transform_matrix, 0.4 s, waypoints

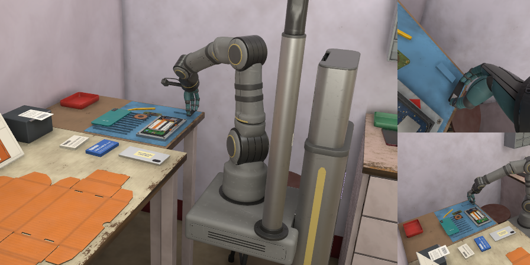R 350 -280 26, -1 0 -100, 6 -100 0, 45, tips 13 10 104, 17 66 105, 3 68 105. Base. Camera -214 1134 581, 32 -86 -39, -93 -36 3
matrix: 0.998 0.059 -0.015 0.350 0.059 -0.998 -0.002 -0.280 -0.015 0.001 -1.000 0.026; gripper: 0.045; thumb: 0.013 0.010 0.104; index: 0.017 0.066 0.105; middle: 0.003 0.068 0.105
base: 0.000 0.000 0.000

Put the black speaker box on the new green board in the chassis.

matrix: 0.997 0.076 -0.015 0.350 0.076 -0.997 -0.002 -0.278 -0.015 0.001 -1.000 0.037; gripper: 0.030; thumb: 0.014 0.017 0.104; index: 0.017 0.063 0.104; middle: 0.003 0.066 0.105
